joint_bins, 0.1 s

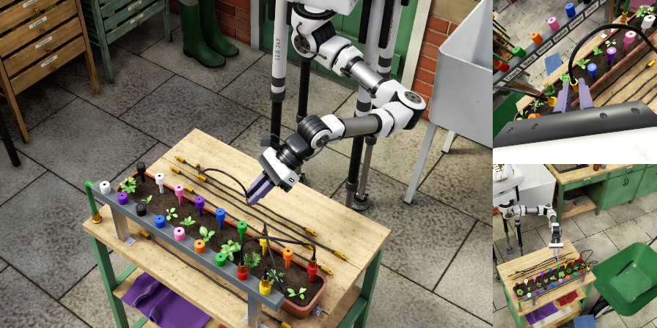R joints -73 79 74 109 94 58 10, 823 68 1030, 63 -46 -63, -65 -76 -10, 14. Torso joints 639. Base. Camera 1743 504 2199, -63 -30 -72, -43 90 -1

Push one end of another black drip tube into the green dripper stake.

129 123 130 127 135 120 121 0 128 128 128 128
